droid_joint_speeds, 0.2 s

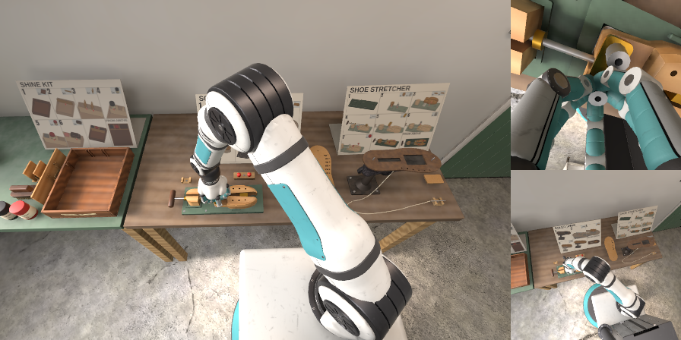R joints -41 46 109 -1 25 164, 432 322 64, 1 0 -100, -54 -84 0, 14, tips 0 -12 146, 11 -7 146, 11 12 147, -10 13 148, -10 -8 145. Torso joints 745. Base. Camera 12 188 917, 54 -2 -84, -3 -100 0

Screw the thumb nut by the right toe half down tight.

[0.00, 0.00, 0.00, 0.00, 0.00, 0.00, 1.00, 0.000, 0.000, 0.000, 0.000, 0.000, 0.000, -0.005, 0.001, -0.002, 0.000, 0.000, 0.000, 0.008, -0.003, 0.001, 0.000, 0.000, 0.000, 0.00]
